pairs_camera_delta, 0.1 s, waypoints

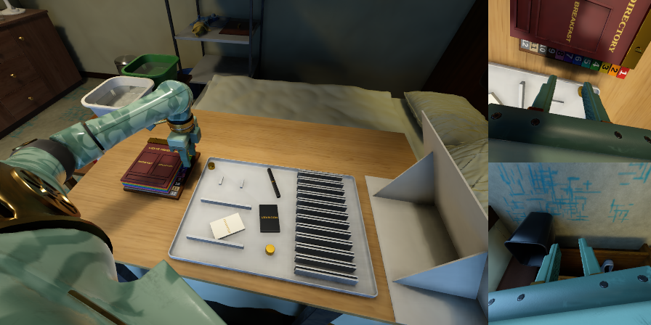R 313 914 375, 38 76 52, 4 -58 81, 30. L -169 -16 697, -1 68 73, 16 -72 67, 40. Base. Head 39 46. Camera 1361, 0 -70 -72

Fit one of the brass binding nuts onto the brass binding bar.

R: position x=+0 y=+0 z=+0 rotation rx=+0.3 ry=+0.4 rz=-0.1 | L: position x=+96 y=+83 z=-63 rotation rx=-1.0 ry=+1.6 rz=+1.2 | base forward=+0 left=+0 turn_left=+0.0 | head pan=-0.9 tilt=+0.2
